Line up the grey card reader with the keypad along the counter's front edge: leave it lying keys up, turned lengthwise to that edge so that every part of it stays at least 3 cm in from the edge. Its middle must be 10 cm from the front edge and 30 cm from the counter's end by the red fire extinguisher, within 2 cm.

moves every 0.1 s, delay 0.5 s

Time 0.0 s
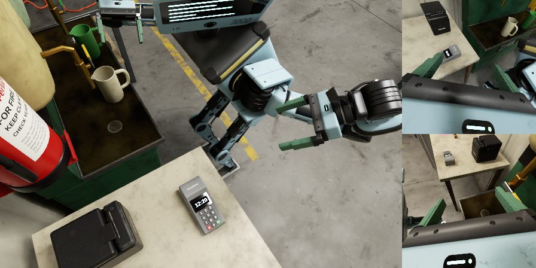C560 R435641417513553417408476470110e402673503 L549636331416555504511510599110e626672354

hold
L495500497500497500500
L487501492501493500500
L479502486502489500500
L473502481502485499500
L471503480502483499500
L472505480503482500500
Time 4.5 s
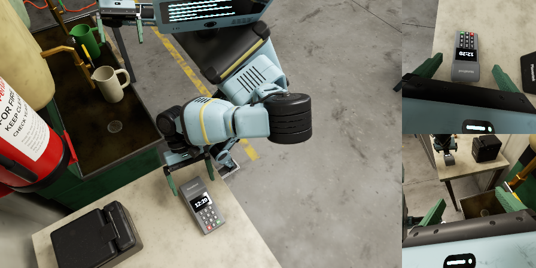C560 R435641417513553417408476470110e402673503 L495688309528574438409500459110e546614322

L503514497500500500460
L502510498500500500460
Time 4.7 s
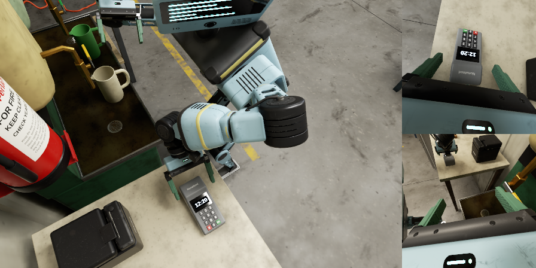C560 R435641417513553417408476470110e402673503 L496694307532574441412500453110e544618319

L501506498500500500460
L501502499500500500460
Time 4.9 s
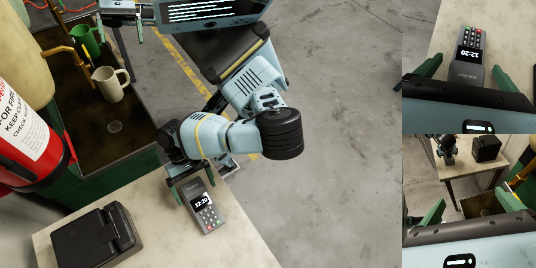C560 R435641417513554417408476470110e402673503 L497699305533574442413500451110e543622316

L501501500500500500460
L500501500500500500490
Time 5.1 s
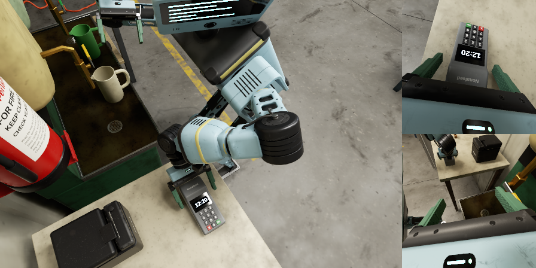C560 R435641417513553417408476470110e402673503 L497703305533574441413500451104e543624315

L500501500500500500490
L500501500500500500490
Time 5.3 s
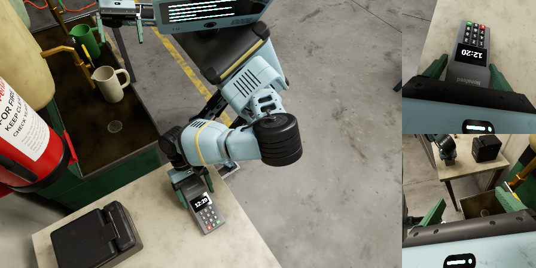C560 R435641417513554417408476470110e402673503 L497704304533574441413500451080e543624315

hold
hold
L501494498
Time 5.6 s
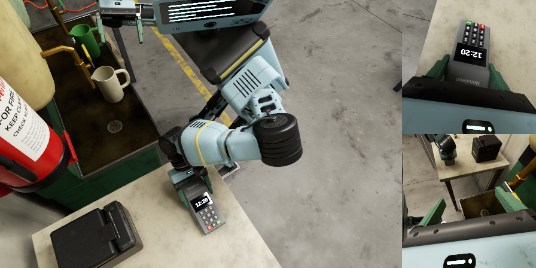C560 R435641417513553417408476470110e402673503 L497704304533574441413500451080e543624315

L504487495
L510482487
L516482480
L520486474
L522491471
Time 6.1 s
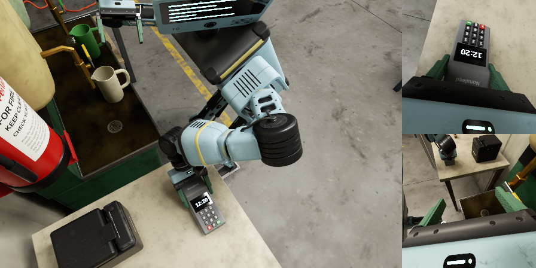C560 R435641417513554417408476470110e402673503 L498703304533574442413500451080e543624315

L519495474
L515498481
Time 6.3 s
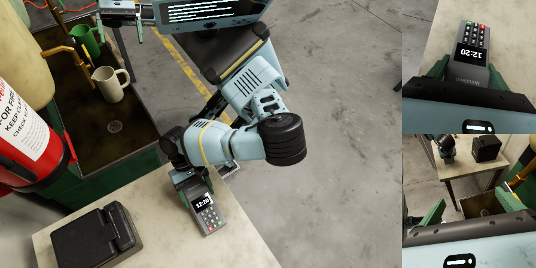C560 R435641417513553417408476470110e402673503 L500699301533574442413500451080e548624315

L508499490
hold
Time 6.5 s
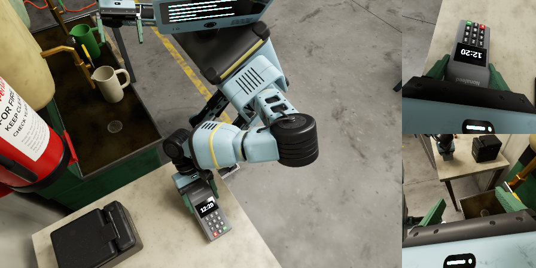C560 R435641417513553417408476470110e402673503 L504696296533575442413500451080e556625314

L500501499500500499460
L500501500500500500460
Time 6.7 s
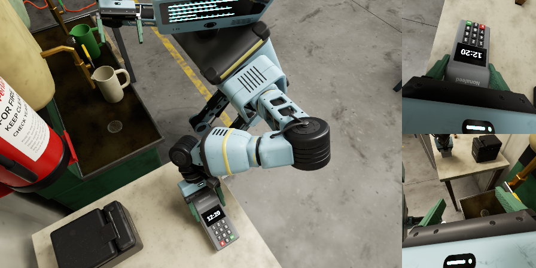C560 R435641417513553417408476470110e402673503 L508695289533575442413500451080e563628313

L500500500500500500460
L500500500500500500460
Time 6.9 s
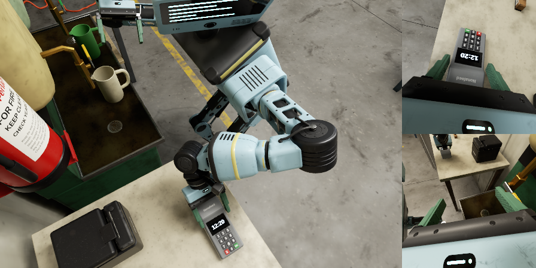C560 R435641417513553417408476470110e402673503 L510695287533574442413500451070e565630313

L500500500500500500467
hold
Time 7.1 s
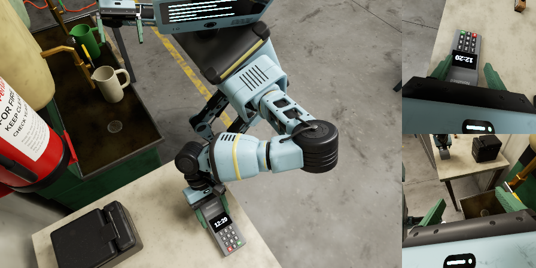C560 R435641417513553417408476470110e402673503 L510695287533574442413500451062e565630313

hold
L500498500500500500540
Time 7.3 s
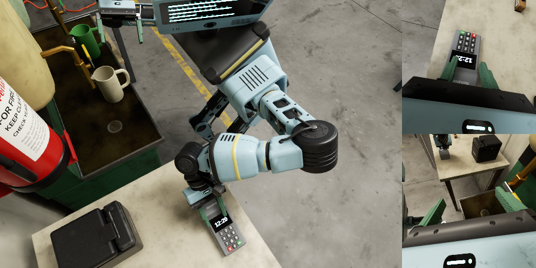C560 R435641417513554417408476470110e402673503 L510695287533574442413500451033e565630313

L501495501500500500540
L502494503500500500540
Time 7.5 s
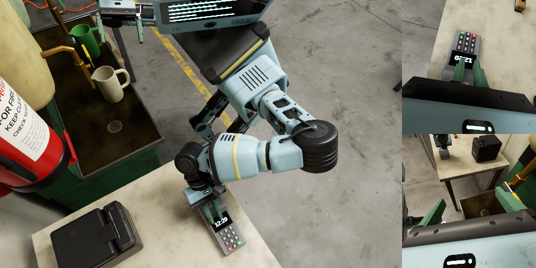C560 R435641417513553417408476470110e402673503 L510695286533574442413500451000e565630313

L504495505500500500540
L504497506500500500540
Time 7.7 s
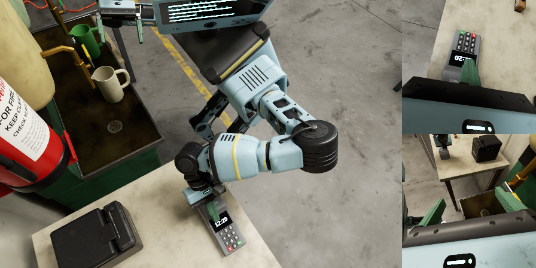C560 R435641417513553417408476470110e402673503 L510695286533574442413500451000e565630313

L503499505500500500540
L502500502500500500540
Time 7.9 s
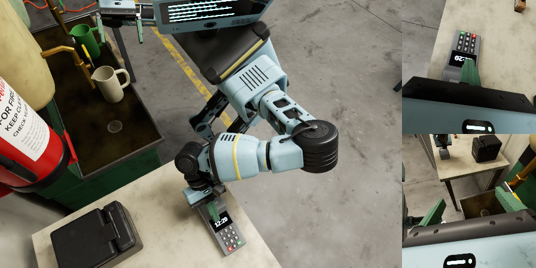C560 R435641417513554417408476470110e402673503 L511694287533574442413500451000e566630313

L501500500500500500540
L500500500500500500540
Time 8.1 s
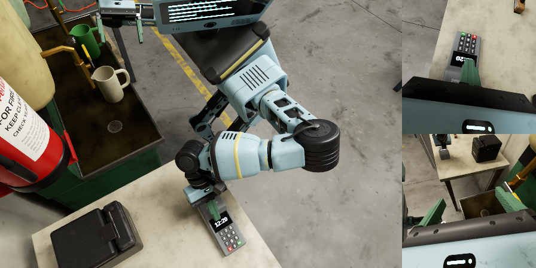C560 R435641417513553417408476470110e402673503 L511693288533574442413500451003e567629314

L500500500500500500540
L500500500500500500535
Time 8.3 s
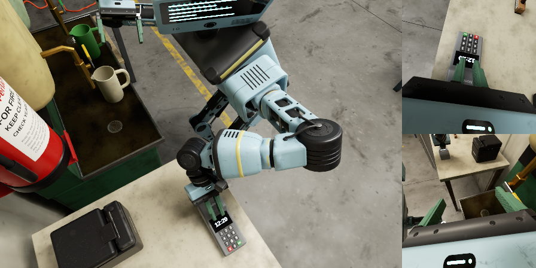C560 R435641417513553417408476470110e402673503 L512693289533574441413500451032e568630314

hold
hold
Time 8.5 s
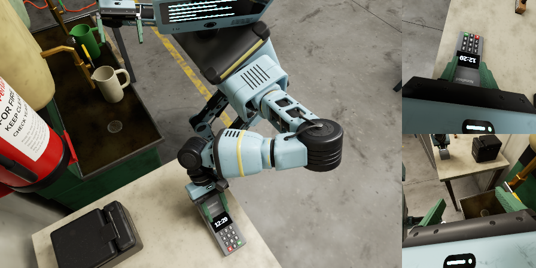C560 R435641417513553417408476470110e402673503 L512693289533574441413500451061e568630314

L500502500
L500512500
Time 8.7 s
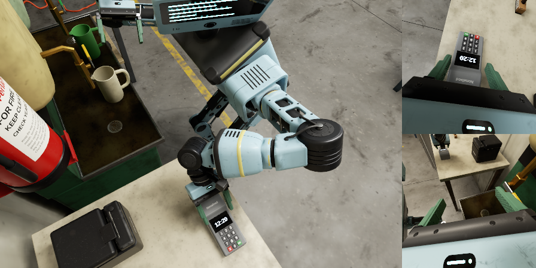C560 R435641417513553417408476470110e402673503 L512693289533574441413500451090e568630314

L500523500
L500524500
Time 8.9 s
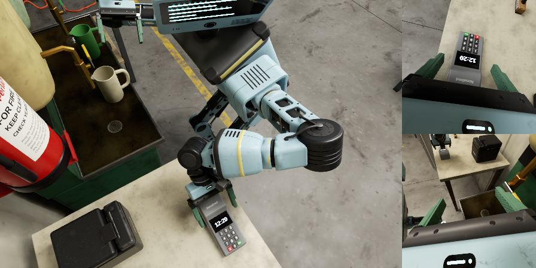C560 R435641417513553417408476470110e402673503 L512693289533574441413500451110e568630314

L500519500501500500460
L500512501501500500460
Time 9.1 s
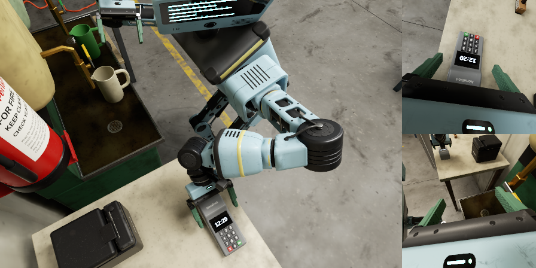C560 R435641417513553417408476470110e402673503 L512693289533574441413500451110e568630314

L500506500500500500460
L500502500500500500460
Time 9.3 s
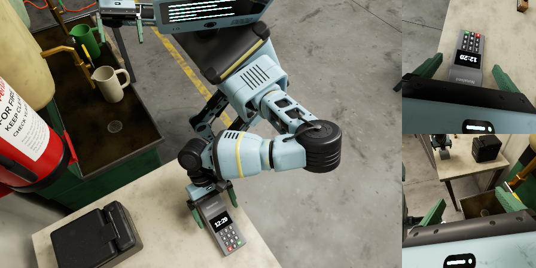C560 R435641417513554417408476470110e402673503 L512699289533574442413500451110e566631313

L500501500500500500490
L500501500500500500490
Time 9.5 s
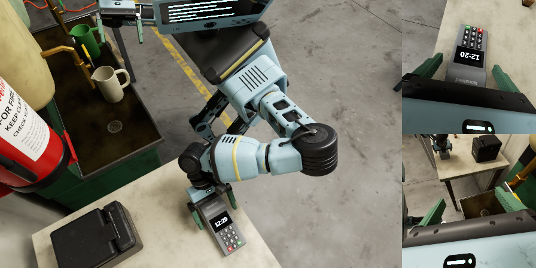C560 R435641417513554417408476470110e402673503 L512702289533574442413500451101e565632312

L500501500500500500490
hold
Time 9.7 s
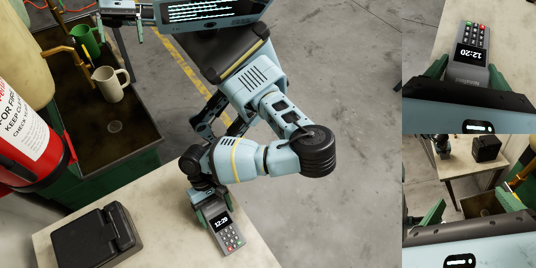C560 R435641417513553417408476470110e402673503 L512704289533574442413500451080e565633311

hold
L500496500
L500491499
L500483496
L501479494
L501482491499500500500
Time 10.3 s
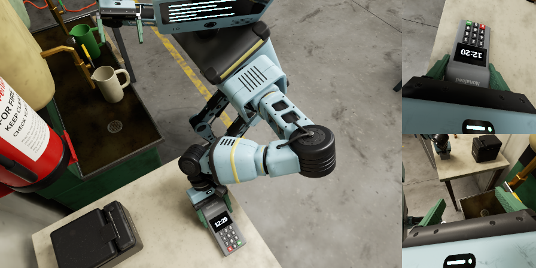C560 R435641417513553417408476470110e402673503 L512704289533574442413500451080e565633311

L501489489
L501495493
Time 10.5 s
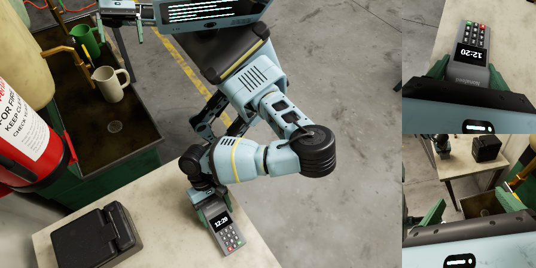C560 R435641417513554417408476470110e402673503 L512702289533575442413500451080e565632312

L500498498
hold
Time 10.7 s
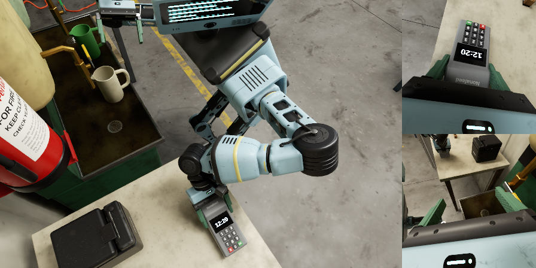C560 R435641417513553417408476470110e402673503 L513698287533575442413500451080e567632313

hold
L500507497
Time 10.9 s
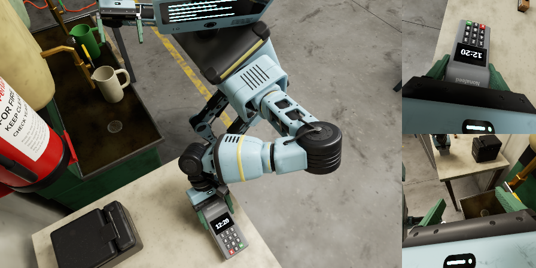C560 R435641417513553417408476470110e402673503 L513695285533574442413500451080e568631313

L501514495500499500500
L501517496
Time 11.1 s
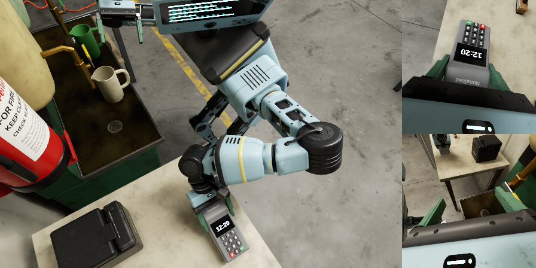C560 R435641417513554417408476470110e402673503 L513695284533574442413500451080e568631313

L500515498
L500511500
L500506501
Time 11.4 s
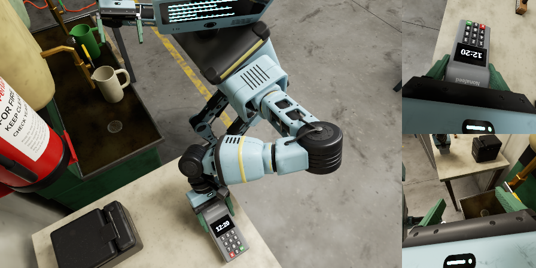C560 R435641417513553417408476470110e402673503 L513696284533574442413500451080e568632313

L500502501
hold
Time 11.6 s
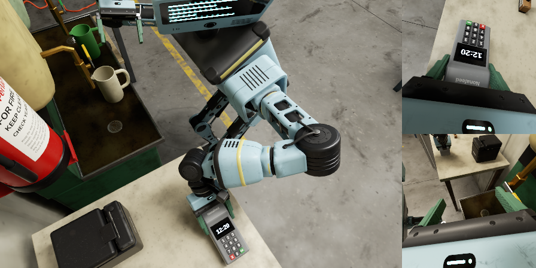C560 R435641417513554417408476470110e402673503 L513700283534575442414500450080e567633312

L500501500
hold
